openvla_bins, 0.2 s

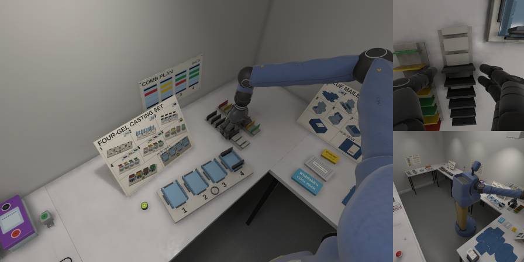R 205 -2 1258, -5 64 77, -85 38 -37, 93, tips 0 -58 176, 15 57 178, -15 57 178. Base. Camera 1001, 5 -64 -77

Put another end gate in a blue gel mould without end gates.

128 128 128 128 128 128 150 128 133 128 128 124 128 128 128 128 128 128 128
